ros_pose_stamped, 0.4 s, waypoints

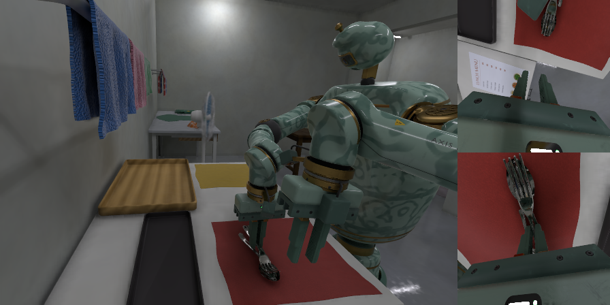R 456 167 29, 0 -1 -100, 100 3 0, 7. L 451 353 139, 13 0 -99, -99 -1 -13, 24. Base. Camera 652 645 386, -23 -94 -26, -97 22 6
right_pose: {position: {x: 0.4563, y: 0.1674, z: 0.0290}, orientation: {x: 0.696, y: 0.718, z: -0.001, w: 0.005}}
right_gripper: {position: 0.0070}
left_pose: {position: {x: 0.4505, y: 0.3525, z: 0.1387}, orientation: {x: -0.709, y: 0.702, z: -0.046, w: 0.047}}
left_gripper: {position: 0.0235}
base: {forward: 0.0000, left: 0.0000, turn_left: 0.000}

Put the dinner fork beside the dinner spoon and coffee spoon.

right_pose: {position: {x: 0.4563, y: 0.1673, z: 0.0292}, orientation: {x: 0.696, y: 0.718, z: -0.001, w: 0.004}}
right_gripper: {position: 0.0220}
left_pose: {position: {x: 0.4509, y: 0.3525, z: 0.1383}, orientation: {x: -0.709, y: 0.702, z: -0.046, w: 0.048}}
